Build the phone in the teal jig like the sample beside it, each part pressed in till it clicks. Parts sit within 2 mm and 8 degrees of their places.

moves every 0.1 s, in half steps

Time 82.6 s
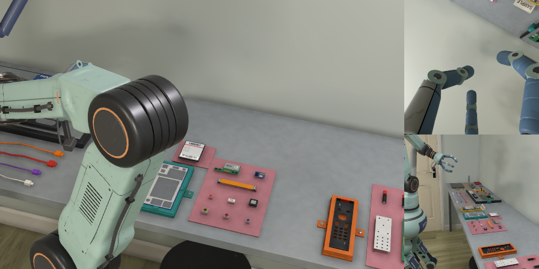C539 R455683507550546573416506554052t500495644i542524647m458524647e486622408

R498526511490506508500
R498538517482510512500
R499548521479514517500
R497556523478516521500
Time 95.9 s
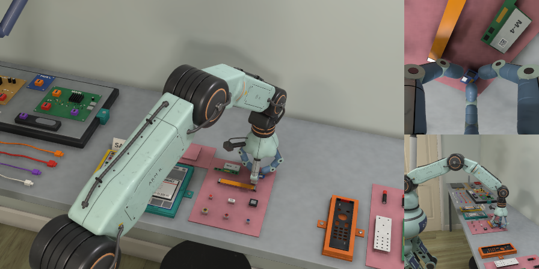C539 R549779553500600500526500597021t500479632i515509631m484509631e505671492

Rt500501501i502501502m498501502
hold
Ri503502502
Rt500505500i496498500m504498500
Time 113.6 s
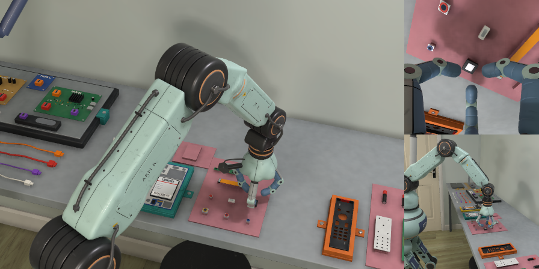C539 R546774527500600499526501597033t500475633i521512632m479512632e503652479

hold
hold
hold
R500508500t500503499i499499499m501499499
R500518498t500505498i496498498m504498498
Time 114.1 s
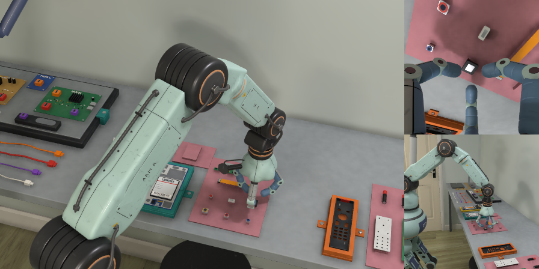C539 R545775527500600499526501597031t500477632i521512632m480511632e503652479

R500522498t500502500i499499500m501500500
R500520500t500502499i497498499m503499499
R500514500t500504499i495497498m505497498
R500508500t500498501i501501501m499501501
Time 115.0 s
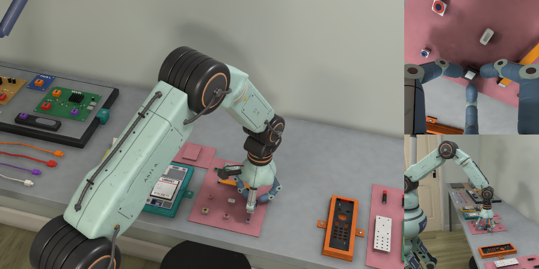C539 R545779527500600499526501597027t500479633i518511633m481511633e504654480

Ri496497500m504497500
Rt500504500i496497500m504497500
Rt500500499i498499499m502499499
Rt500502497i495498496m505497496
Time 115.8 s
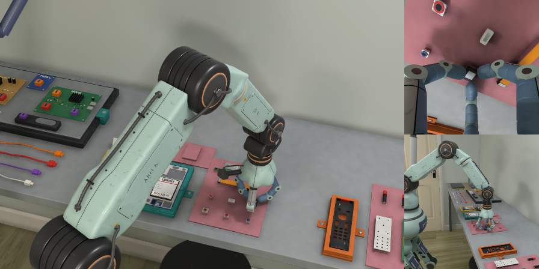C539 R545779527500600499526501597020t500482632i516509633m484509633e504654480

R485474499
R467468497
R439468495
R412470493
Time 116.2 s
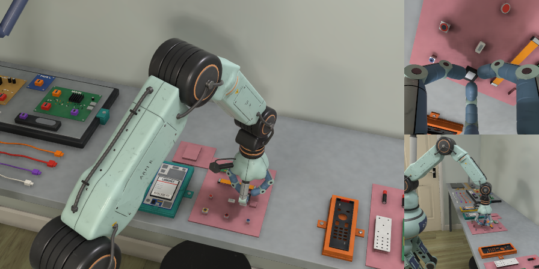C539 R538772527500600500526500597020t500482632i516509633m484509633e499648478

R397478490
R393488489
R393496491
R393500491
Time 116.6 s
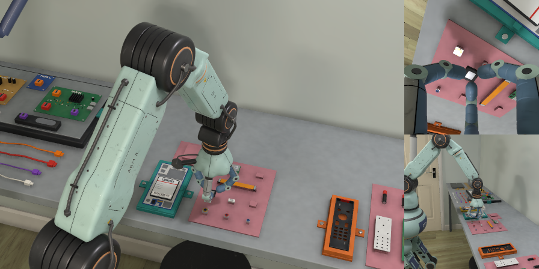C539 R515769525501600500526500597020t500482632i516509633m484509633e487639476

R400506492
R408510492
R427514494
R446516496
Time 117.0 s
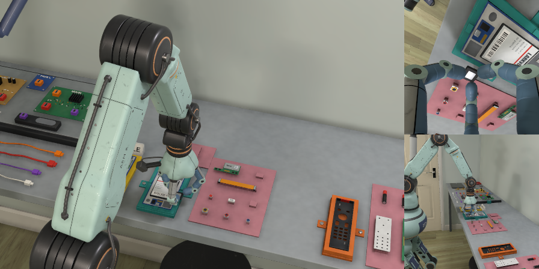C539 R496771523501600500526500597020t500482632i516509633m484509633e479636476

R465516498
R483514498
R494510499
R498504500
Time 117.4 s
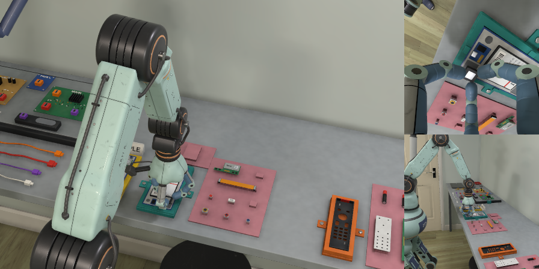C539 R491774522500600499526501597020t500482632i516509633m484509633e477637478

hold
hold
R500508498502498500500
R500514498
R500514498
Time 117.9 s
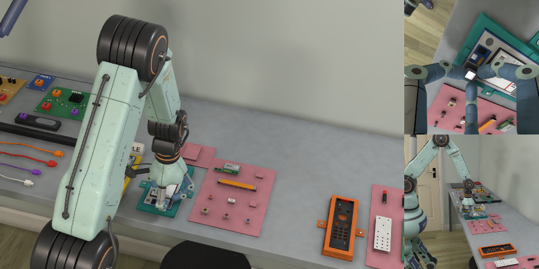C539 R490775522500600500525500597020t500482632i516509633m484509633e477638478

R500512500
R500510500
R500506500
R500508500
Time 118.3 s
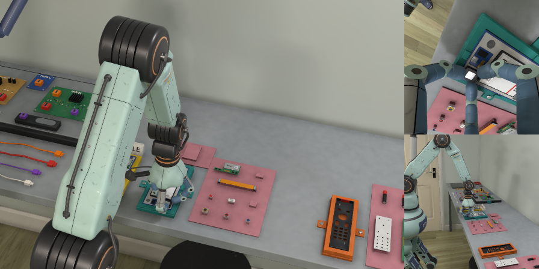C539 R490777522500600500525500597020t500482632i516509633m484509633e478639480

R500514500
R500518500t500504499i491496495
R500522500
R500522500t500505498i492496497
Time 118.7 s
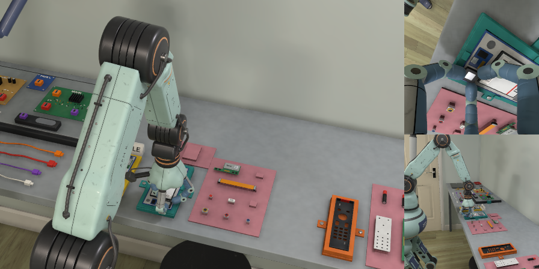C539 R490778522500600501525499597021t500482631i516509631m483509632e478639480

hold
hold
R500508500t500503499i496498499m504498498
R500498500t500500501i500500501m501500500
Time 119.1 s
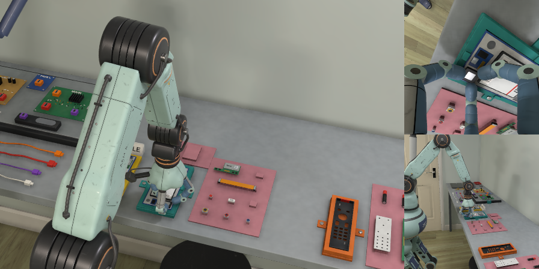C539 R490778522500600501525499597021t500482632i516509631m483509632e478639480

R500498500t500498500i502501500m498501500
R500496500t500495500i504502500m496502500
R502490500
R506480501t500496500m497502500
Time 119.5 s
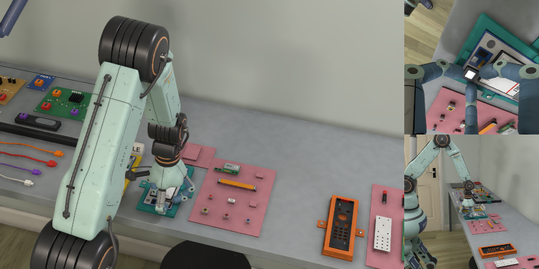C539 R491777522500600500525500597027t500478632i518510631m481510632e478638479

R520470506500496500500i502502501
R538466512500492500500m499501500
R564472522500488500500t500499501
R584484528500484500500i501501501
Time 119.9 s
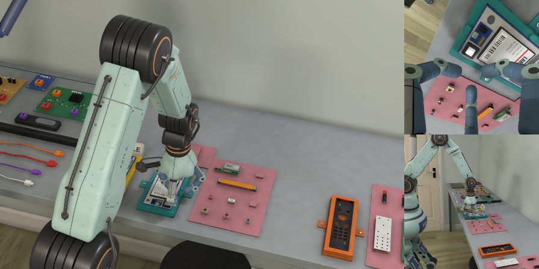C539 R499770525500600501520499598031t500476632i520512632m479511632e480637476

R584500528498482500500
R576510526498484500500
R558514520500484498500
R540516514500484498500
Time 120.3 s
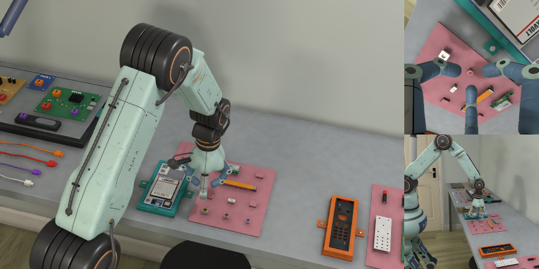C539 R515772530500600499507501600032t500476633i521512632m479512632e488643480

R522514507500486500500
R509512504500490500500
hold
R500502500
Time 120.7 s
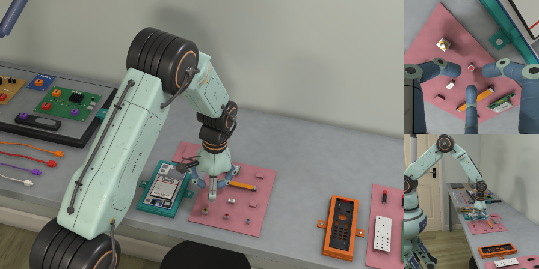C539 R518774531499600499500501600032t500476633i521512633m479512632e490645481

hold
hold
R500508500t500506500i496497500m504498501
R500516500502498500500
R502520500i496497500
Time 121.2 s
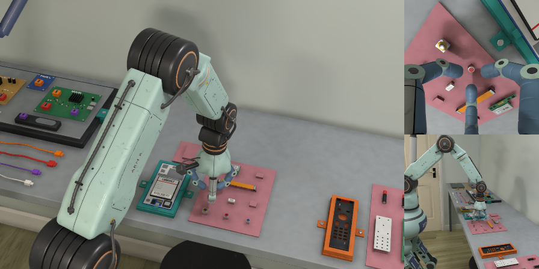C539 R518776531500600500499500600026t500480633i519511633m481511633e490646482

R502520500t500504500i496497500m505498500
R500516500t500500499i498499499m503499498
R500508500t500502500i498499500m503499500
Rt500501499i497499499m503498499
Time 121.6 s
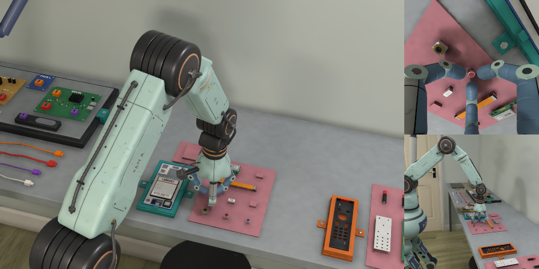C539 R518779531500600500499500600019t500482632i515509632m485509632e491648483

Rt500501500i499500500m501499500
Rt500501499i497498499m502498499
Rt500500501i500500501m499500501
Rt500504501i496498501m504498501
hold
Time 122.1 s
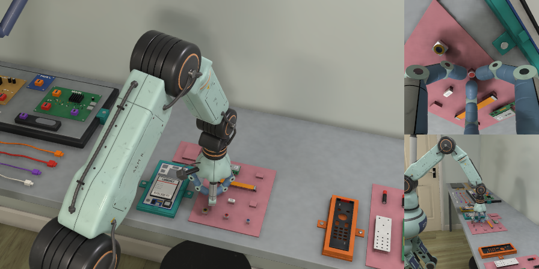C539 R518779531500600500499500600013t500485633i512507633m488507633e491648483

Rt500505500i496497500m505498500
Rt500505500i495497500m505497500
Rt500505500i495497500m505497500
Rt500505500i495497500m505497500
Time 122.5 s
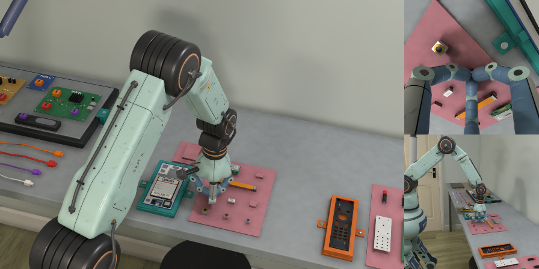C539 R518779531500600500499500600004t500490634i508505634m492505634e491648483

Rt500501499i498499498m502499498
R498494500t500503496i495497495m505497495
R494484499t500505495i492496493m508495493
R479470497t500506495i492495493m508495493
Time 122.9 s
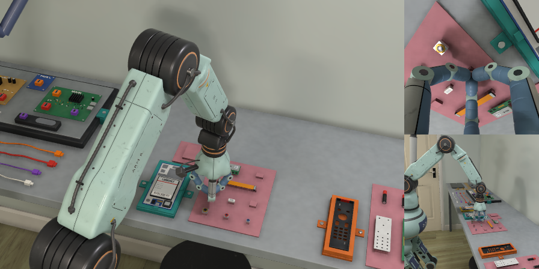C539 R517776531500600500499500600004t500490633i508505633m492505634e491646482

R459464493t500506496
R432464491
R411474485
R400486483
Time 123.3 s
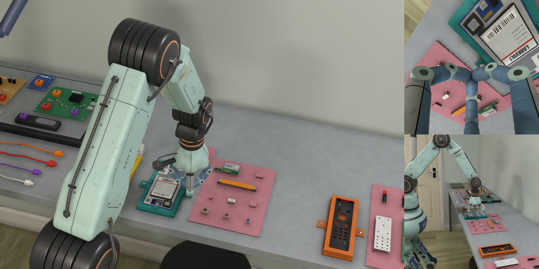C539 R502770529500600500499500600004t500490633i508505633m492505633e482639478

R400496483
R409506486
R421512487
R441516491
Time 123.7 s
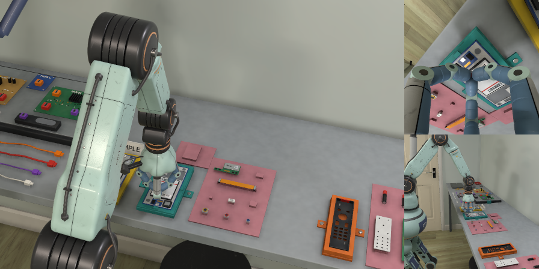C539 R483771526501600500499500600004t500490633i508505633m492505633e474635477

R457516493
R477516497
R489512498
hold
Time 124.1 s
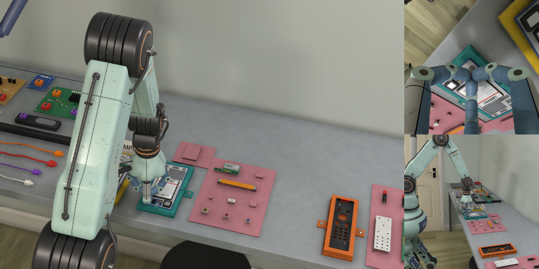C539 R478774525500600500499500600004t500490633i508505633m492505633e471636479

R500502500
hold
hold
R500508500498502500500
R498514500
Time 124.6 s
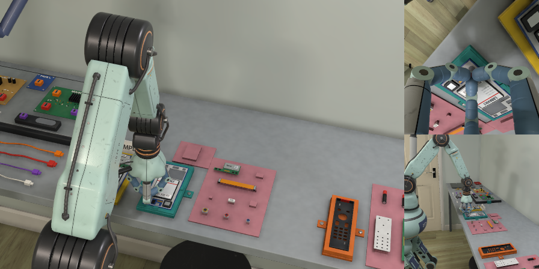C539 R478775525500600499500501600004t500490633i508505633m492505633e472637480

R498514502
R500512500
R502510500
R500506500
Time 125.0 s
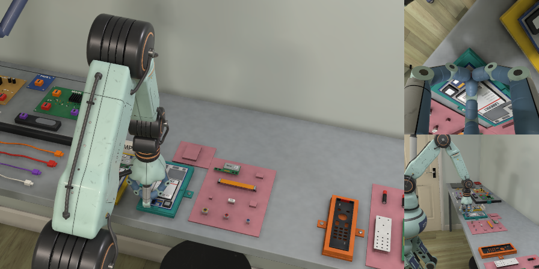C539 R478777525500600499500501600004t500490633i508505633m492505633e472639482

R500506500
R500510500
R500514500
R500516500
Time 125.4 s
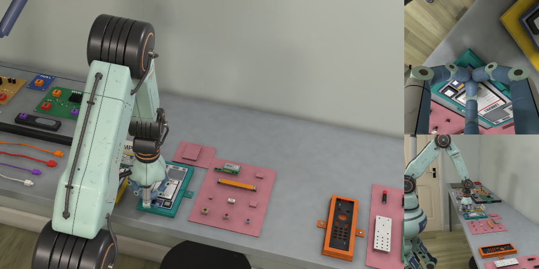C539 R478778525500600499500501600004t500489633i509505633m492505633e472639482

hold
hold
R500506500t500505497i494497496m506496496
R500500498t500502499i498499499m502499499
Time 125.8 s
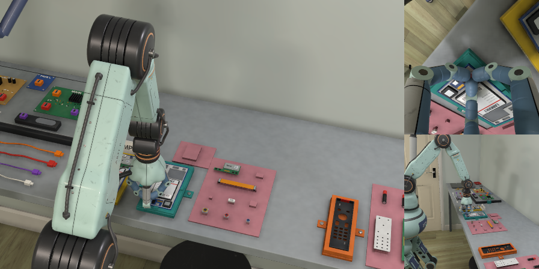C539 R478778525500600499500501600004t500489632i509505632m492505633e472639482

R500498500t500499500i501500500m499501500
R500498500t500496500i503502500m497502500
R504490499t500494500i505503500m495503500
R510482498t500487500i512507500m488507500
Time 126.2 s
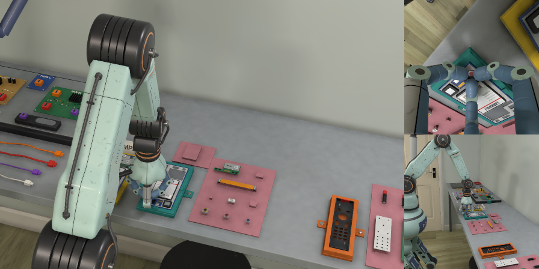C539 R479776525500600499500501600012t500485633i512506632m489507633e472639481

R525474494500502500500m489506500
R545472490500506500500
R572474484500508500500
R590480480500508500500
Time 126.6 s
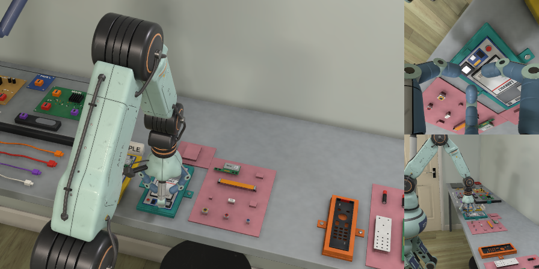C539 R491771522499600499504501600032t500476632i521512632m479512633e476635476

R600486478500510500500
R600492478500510498500
R601496477500510498500
R601500477500510498500
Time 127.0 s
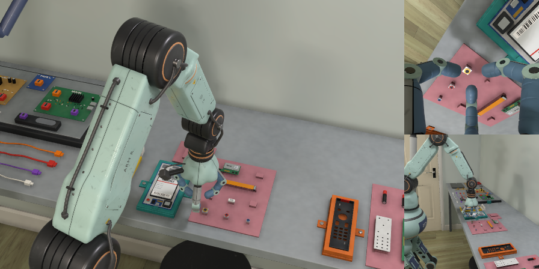C539 R513769518499600500512500599033t500475632i521512632m479512633e485636473

R601504477500510498500
R598506478500510498500
R590508480500510498500
R576512483500510498500
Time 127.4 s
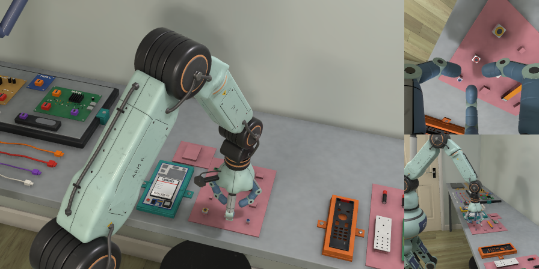C539 R533771513499600500519501598033t500475632i521512632m479512633e495640471

R561512488500510498500
R543512490500510500500
R525512494500508500500
R512510497500506498500
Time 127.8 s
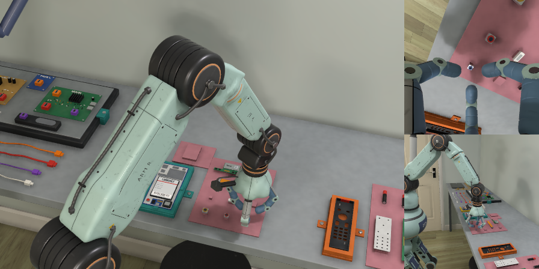C539 R541773511499600499525501597033t500475632i521512632m479512633e501643471

hold
R500502500
hold
hold
R500508500t500506500i496498500m504498500
